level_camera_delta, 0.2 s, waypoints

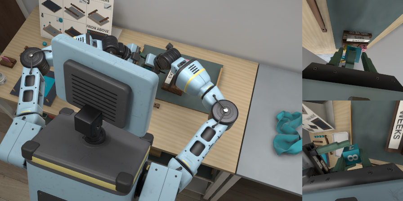R -34 1136 779, -45 81 36, 85 51 -9, 39. L -41 1129 784, 70 72 2, 26 -28 92, 56. Base. Camera 1295, -1 88 47, 100 2 0

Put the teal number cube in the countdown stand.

R500500500500500500461 L497497500500500500500 B500500500
